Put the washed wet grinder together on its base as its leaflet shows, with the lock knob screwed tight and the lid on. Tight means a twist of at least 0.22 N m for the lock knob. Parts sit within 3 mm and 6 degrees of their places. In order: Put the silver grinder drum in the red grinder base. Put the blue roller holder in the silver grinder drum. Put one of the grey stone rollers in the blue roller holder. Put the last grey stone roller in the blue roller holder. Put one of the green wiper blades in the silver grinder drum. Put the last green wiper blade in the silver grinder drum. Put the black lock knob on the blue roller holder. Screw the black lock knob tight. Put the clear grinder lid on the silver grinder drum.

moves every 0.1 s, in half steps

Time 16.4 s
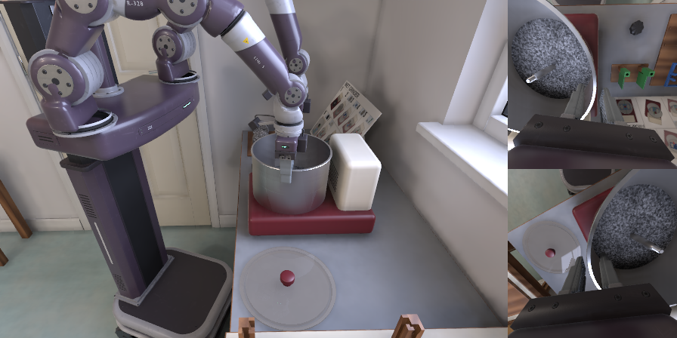C532 R518609406500600500523500597029e466503402 L529607462500600500520500598030e496484470

R498420500 L501428559500496498500
R499424492500498502519 L506468592501494496506
R496446453490492500500 L506494611501494496500
R490468411480484498508 L506504613499494494500
R484476389476480498500 L504516613501492492500
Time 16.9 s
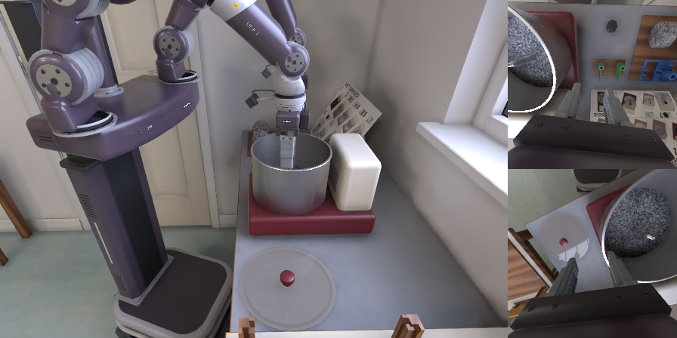C532 R517591397501600493517507598056e461493398 L531595486504600499515500599043e491478485

R479474382474478497500e473484469 L504526611501492492500e508510536
R474474384474478499500 L503536608501494494500e518528568
R474474387473476501500 L505542609501494494503e522536571
R469472391473476503500 L505546607501492492500e520540571
R465472392471476505500 L503548604503492492500e514544570
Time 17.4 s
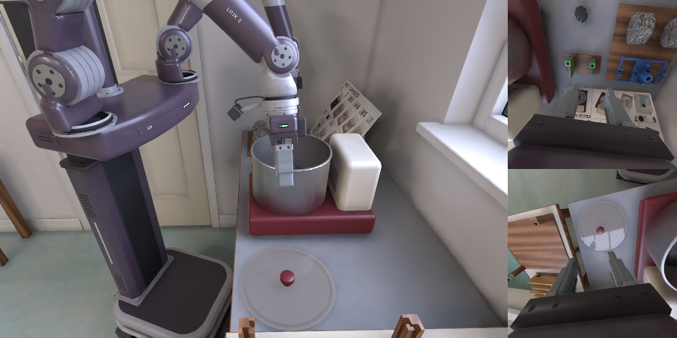C532 R511584367505596472496528596056e453487390 L533605514510599499509500600046e495486504

R459470391470474507500 L503546604503494492500e509548571
R455468392472474509500 L503546604501494492500
R448468397474474511500 L501546604501492492500
R445466401471472513500 L502548602503492492500
R440468404470470517500 L503548604503492492500
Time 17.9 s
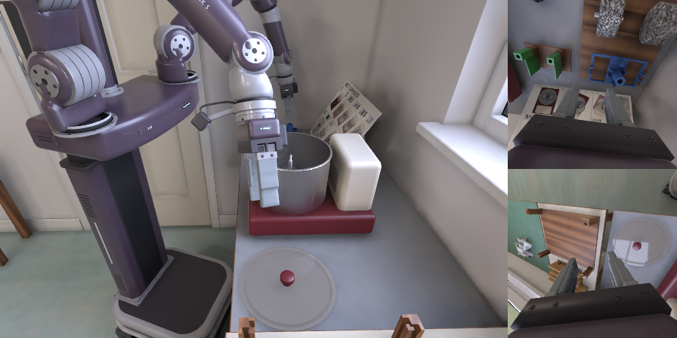C532 R501577342507588454473546584056e444483384 L534617539515599499503500600046e496500523

R434468407472468519500 L504546600501494492500
R429468410473466524500 L502544578501494494500
R422470415473464528500 L499538551
R415476421474462532500e461480489 L497530526503498496500e498524512
R409480431475460536500 L499520508
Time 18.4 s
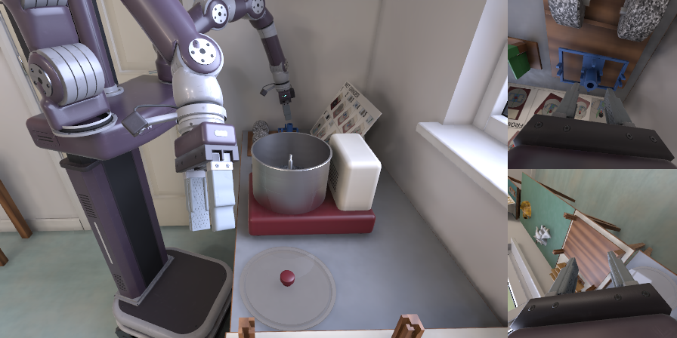C532 R480569317508576435435553554056e432478380 L535630559520598500499500600046e495514534

R403486442478458541500 L498512500
R395494452482456545500 L498504500
R392502468485452550500
R389514484490450555500
R390528500496450556500
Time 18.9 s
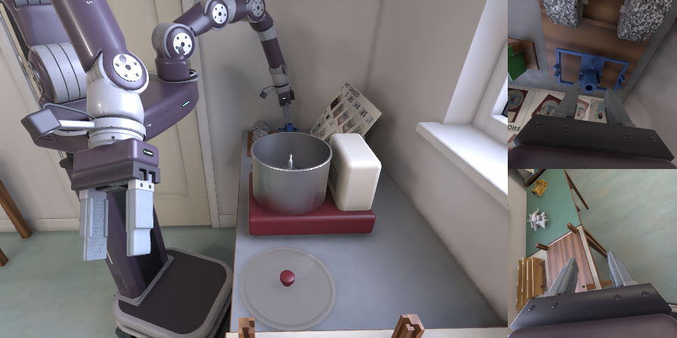C532 R454568306508569428403523512056e420475380 L535631559520598501499499600046e495515534

R400536512499454553500
R439526511500472533500
R475512504502490513500
hold
hold
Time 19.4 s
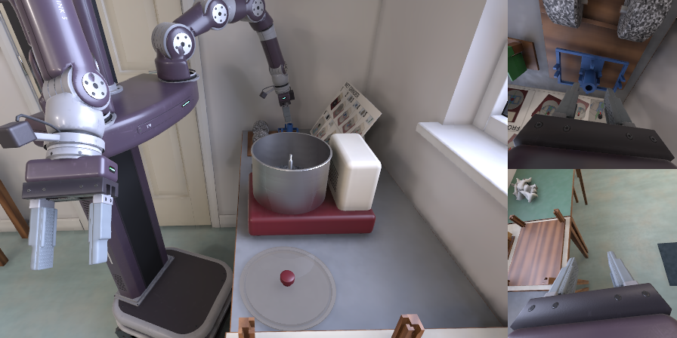C532 R440573308507571430401499489056e416473379 L535631559520598501499499600046e495515534

R498500500
hold
L496496497
hold
hold
hold
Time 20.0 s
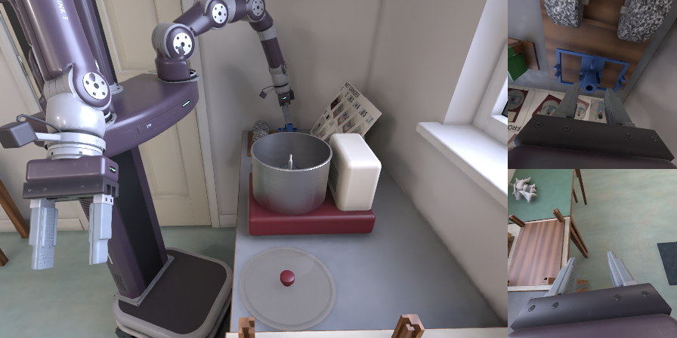C532 R440573308507571430401499490056e417473379 L535631559520598501499499600046e495515534

L511508494
L522522490498502500500
L520538491
L509546496
L502542498
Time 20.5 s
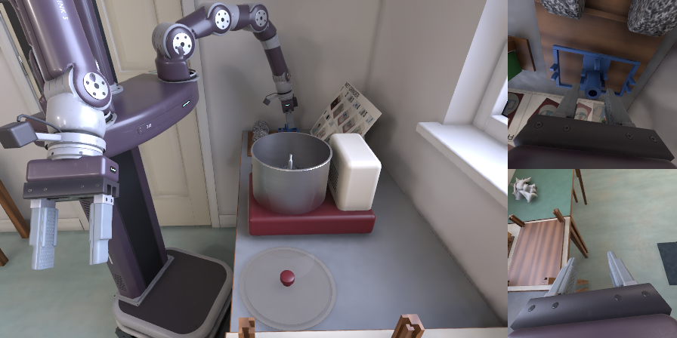C532 R441573308507571430401499489056e417473379 L539640557520598500500500600046e498523534

L500532500
L498516498
hold
hold
L498496500500500498460
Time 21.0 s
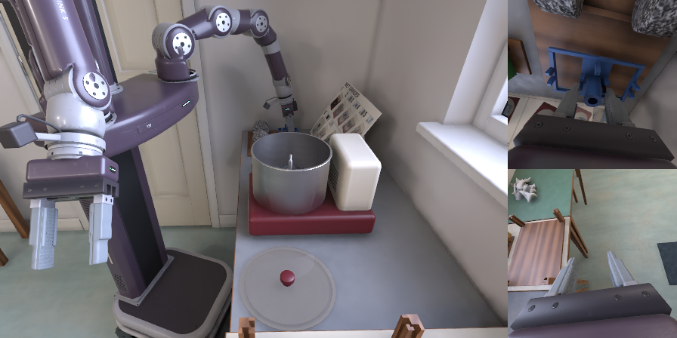C532 R440573308507571430401499490056e417473379 L539644557521598500500500600046e498527534

L498498500500500498460
L498498500500500500460
L498498500500500500490
L498498500500500500490
L498498500502500500490
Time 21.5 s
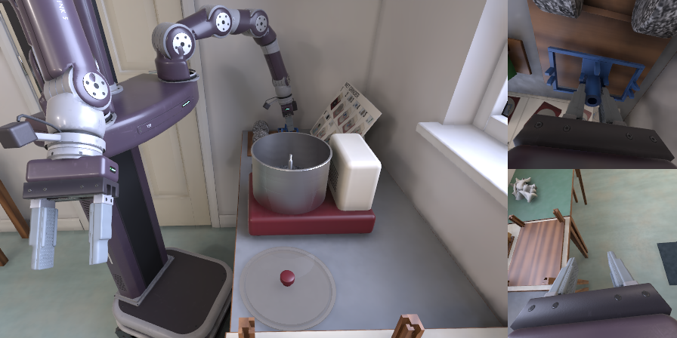C532 R440573308507571430401499490056e417473379 L539643558521598500500500600027e498527534

hold
hold
L498498498500500500500
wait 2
L498480500
L498458500
L498430500
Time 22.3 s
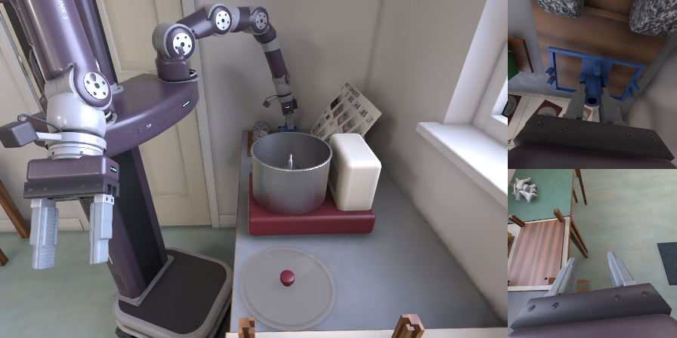C532 R441573308507571430401499490056e417473379 L539640558521598500500500600027e498524534

L496412497
L497400493
L497394485
L493408458
L491424429
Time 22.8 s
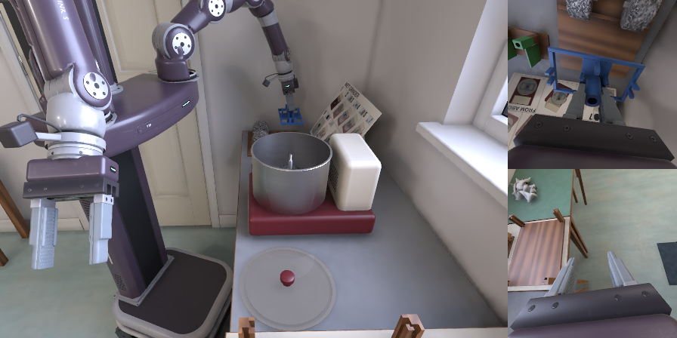C532 R440573308507571430401499490056e417473379 L538618555521598501499499600027e494502528

L488438410
L487444402
L488448400
L486448400
L485448402
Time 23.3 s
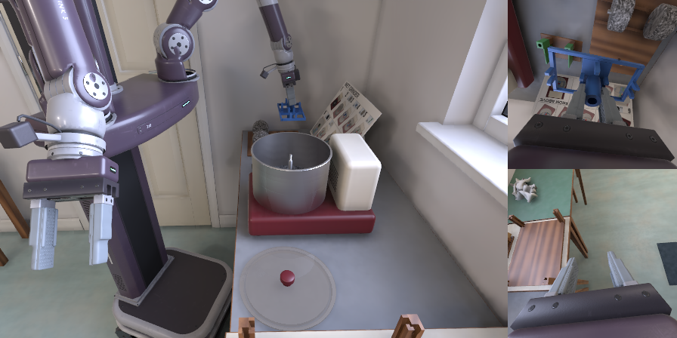C532 R440573308506571430401499490056e417473379 L535601529521598501499499600027e491484512

L485448402
L487448402
L488446400
L486448400
L486452400
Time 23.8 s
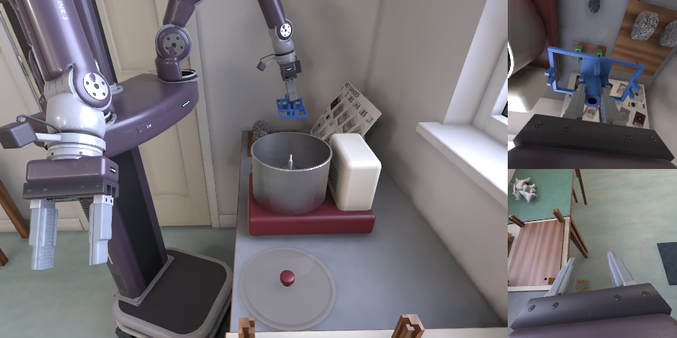C532 R440573308506571430401499490056e417473379 L532588503521598501499499600027e484472494

L486462396
L487472392e467488445
L485484390e475496447
L485492390e485498448
L485494390496502499500e493500448
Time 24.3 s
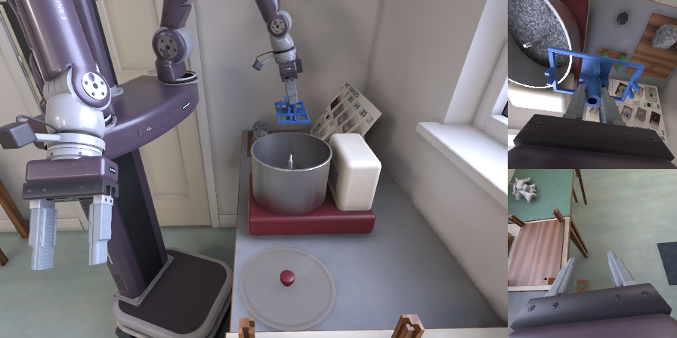C532 R440573308507571430401499490056e416474379 L529582475521598502499498600027e477468479

L485498390e493502450
L484498389e494506446
L484498389e495508448
L484498389498500502500e498510445
L486498396
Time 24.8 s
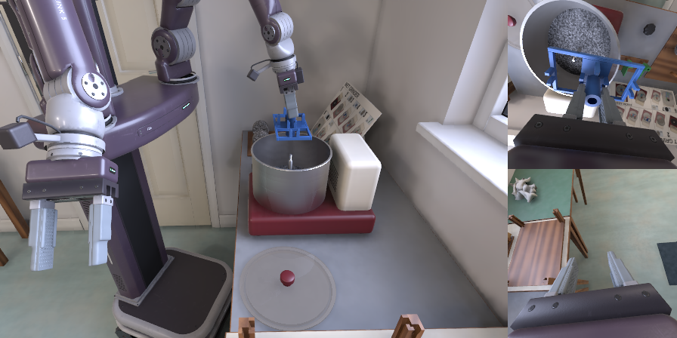C532 R440573308507571430401499490056e416474379 L526582448521598501500499600027e475470465

L490506423
L494512454
L497514481
L496516497
L498516502
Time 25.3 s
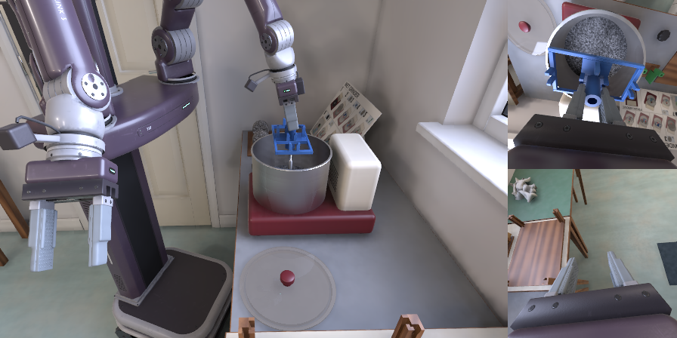C532 R440573308507571430401499490056e416474379 L524585434521598500500500600027e477473458

L498514502
hold
L498500502
hold
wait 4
L499498504
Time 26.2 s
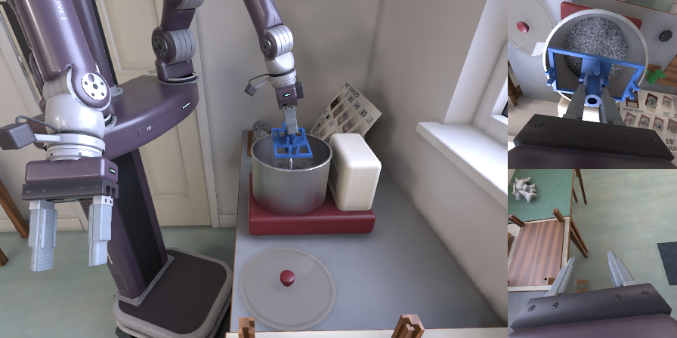C532 R440573308507571430401499490056e416474379 L524588434521598500500500600027e478474457

hold
hold
hold
L499504504498500498500
L501512504
L499520504498500498500
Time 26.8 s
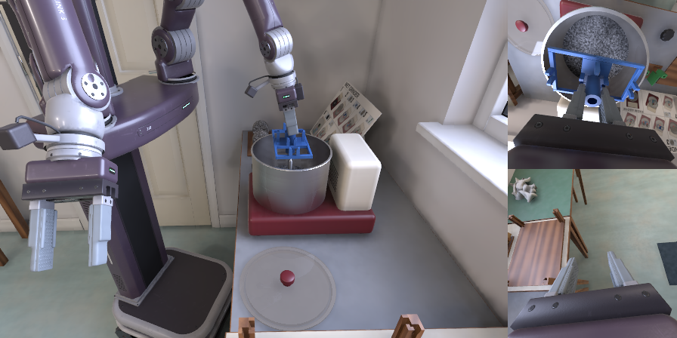C532 R440573308507571430401499490056e416474379 L525589435521598500500500600027e479475457

L499524504
L500534502
L500546502
L500554502
L500558502
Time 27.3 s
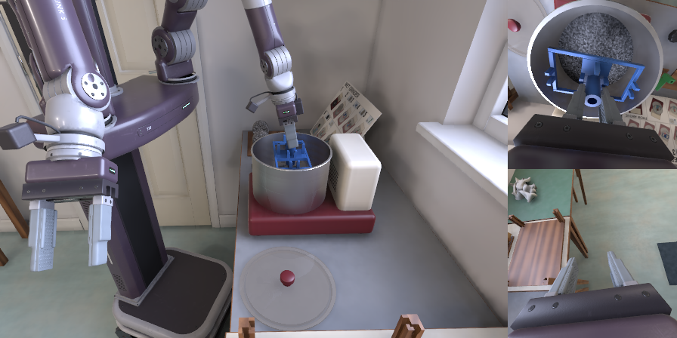C532 R440573308507571430401499490056e416474379 L525601435522598499500501600027e484482454

L498560502
L498558502
L498548502
L498536502
L500526502
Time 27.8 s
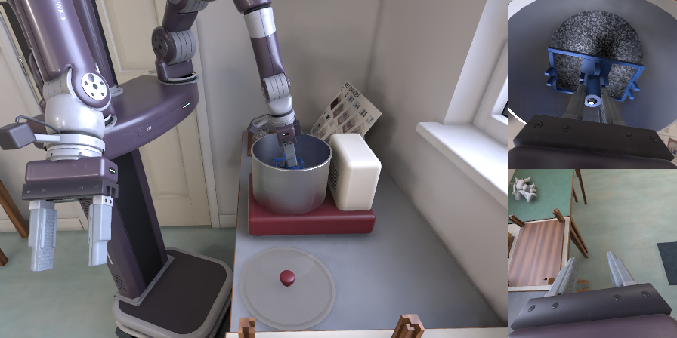C532 R440573308507571430401499490056e416474379 L525615435522598499500501600027e488495451

L500518502
hold
L498500502
hold
hold
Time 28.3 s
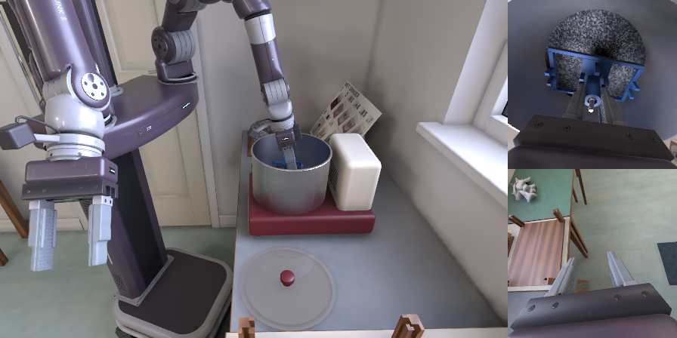C532 R440573308507571430401499490056e416474379 L525618435522598499500501600027e489497451

L500500502500500500516
hold
hold
hold
L497490504
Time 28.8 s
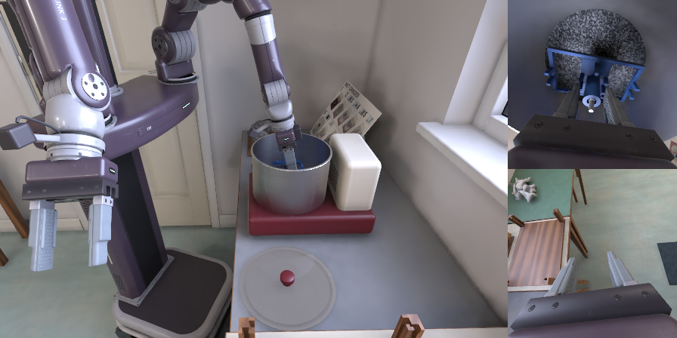C532 R440573308507571430401499490056e416474379 L525618435522598499500501600043e489497451

L498452502
L497410506500498500505
L492396523500492502500
L488410545499484504512
L486442577499474504500
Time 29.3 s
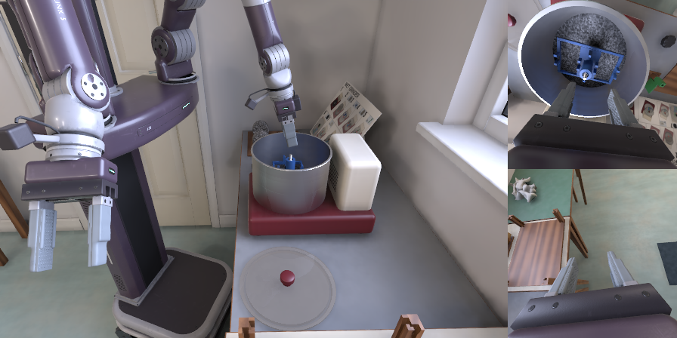C532 R440573308507571430401499490056e416474379 L524598439521598500494501600061e483480457

L483476603499464506513
L479494614499458508500
L479500616499456506511
L479502616499456506500
Re500502500 L477504616499456506507e512492559
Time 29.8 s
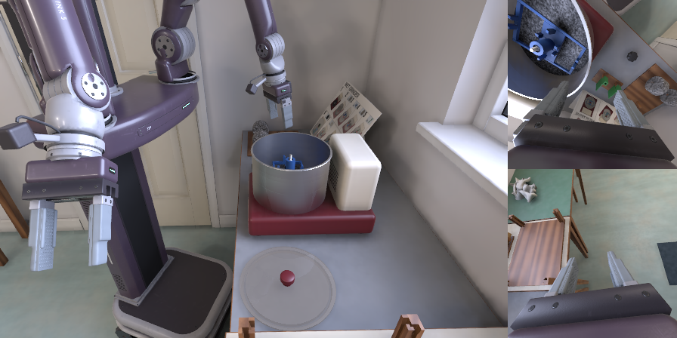C532 R440573308507571430401499489056e416474379 L518596471515599505455502589092e482475472

L477512614499456506500
L480522612499456506500
L480534610499454506500
L481542606497456504500
L483548603497456504500
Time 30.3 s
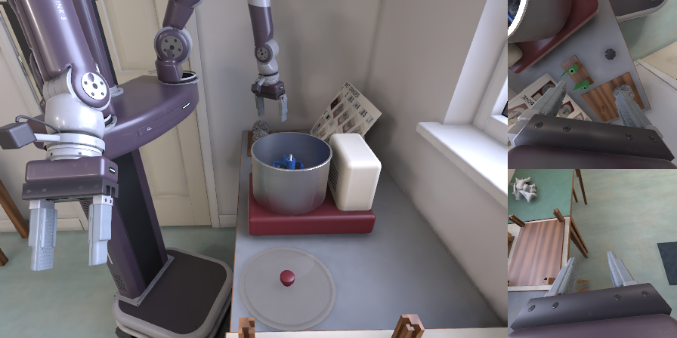C532 R440573308507571430401499489056e416474379 L513605499508600505423502564092e488479491

L482552598497456504500
L482552596495456503500
L482552598495458503500
L484554599498458502500
L486552599498458502500
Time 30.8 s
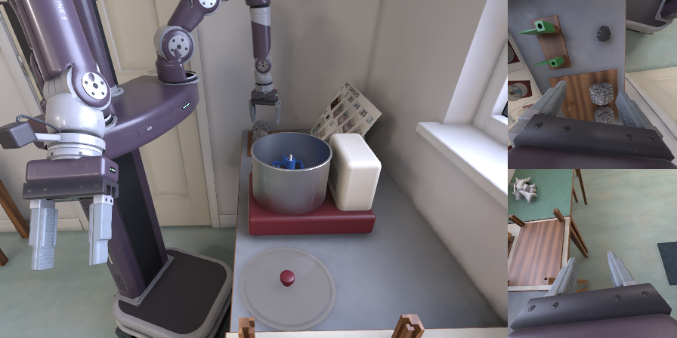C532 R440573308507571430401499489056e416474379 L508620524503600503404502529092e494492514

L487548593497460504500
L489546585495462503500
L491542572496468501500
L494540556498478500500
L494534533500488498500
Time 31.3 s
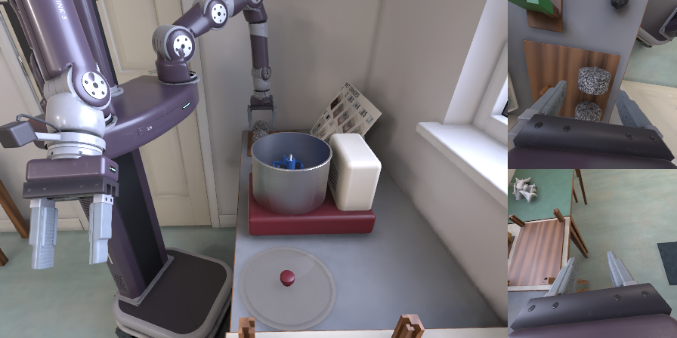C532 R440573308507571430401499489056e416474379 L505633542500600499400500502092e494506532

L496526511500494498500
L498514502
L500504500
hold
hold
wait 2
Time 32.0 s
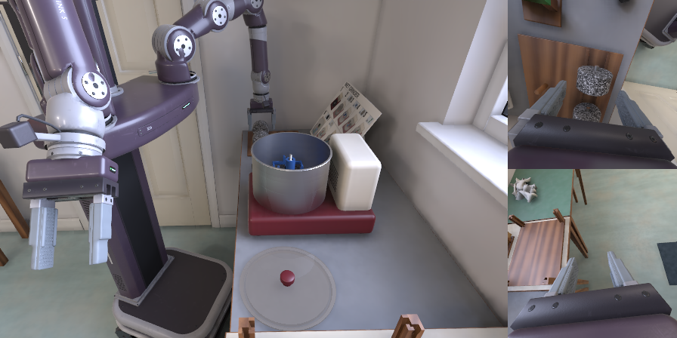C532 R440573308507571430401499490056e416474379 L505636543501600500400501500092e494509534

L498498498
L499498496
hold
hold
L498502500
L496516497
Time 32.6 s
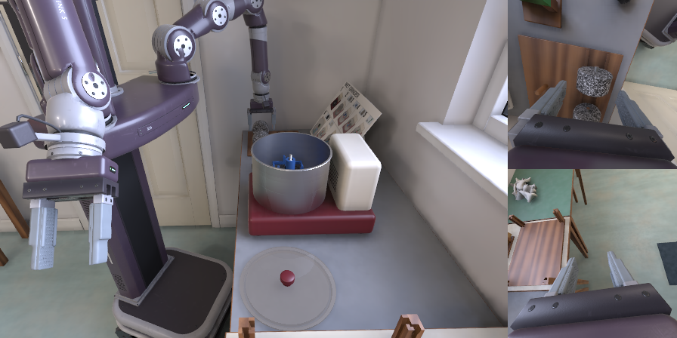C532 R440573308507571430401499490056e416474379 L505636543501600500400501500092e494510534

L492534497502500502500
L494548497
L498552500
L498544500
L496530499
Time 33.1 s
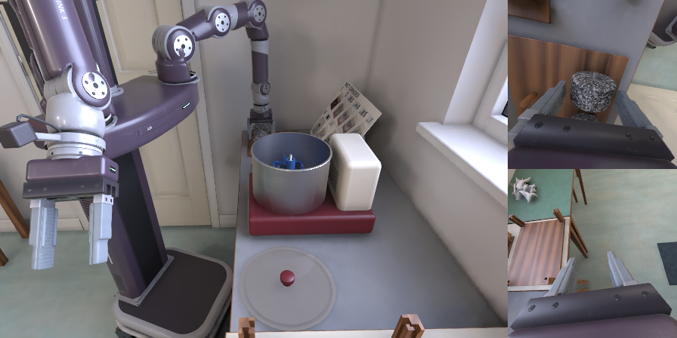C532 R440573308507571430401499490056e416474379 L504648543500600500400500500092e496521536

L498514500
hold
hold
L498498498502500500460
L498498498500500500460
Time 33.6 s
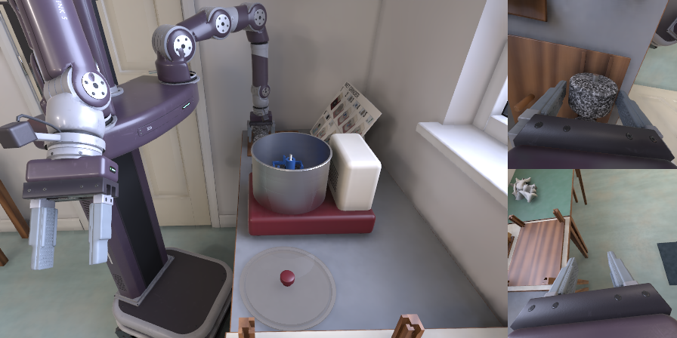C532 R440573308507571430401499490056e416474379 L504650543500600500400500500083e497523536

L498498498500500500460
L498498500500500500490
L498498500500500500490
L498498500500500500490
hold
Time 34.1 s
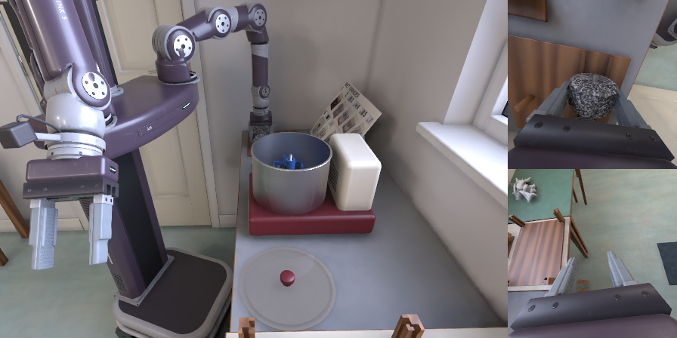C532 R440573308507571430401499490056e416474379 L504650543500600500400500500079e497523536

hold
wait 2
L498478498
L498454498
L502426502
L498404498
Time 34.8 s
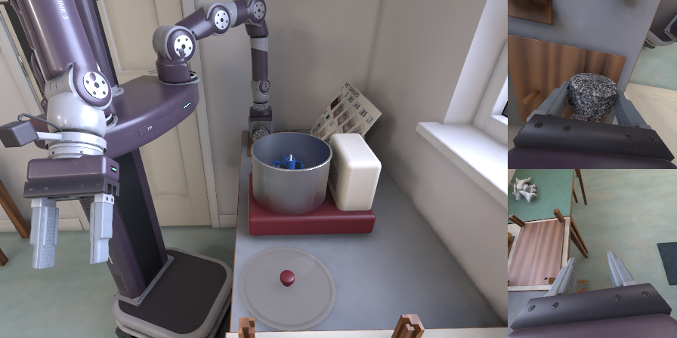C532 R441573308507571430401499490056e416474379 L504642542500600500400500500079e495515535

L499392492
L502390480
L507406452
L512424423
L516438403
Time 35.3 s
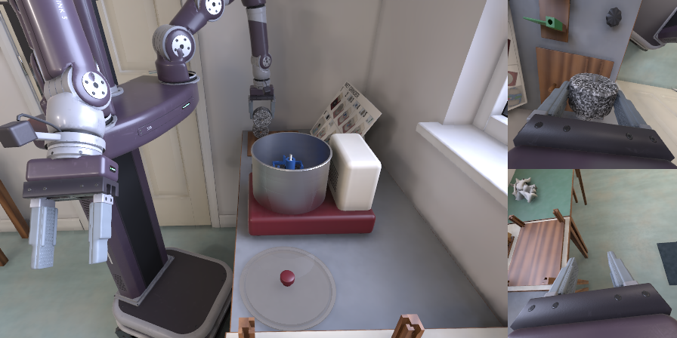C532 R440573308507571430401499490056e416474379 L505618533500600500400500500079e491492523

L517442397
L515442397
L514442399
L514442399
L514444399
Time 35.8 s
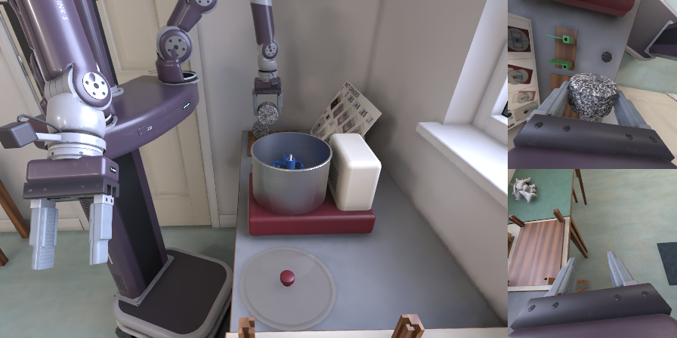C532 R440573308506571430401499490056e416474379 L510603506499600501400499500079e490478500

L514444399
L515444397
L517450395
L518460391
L516474389
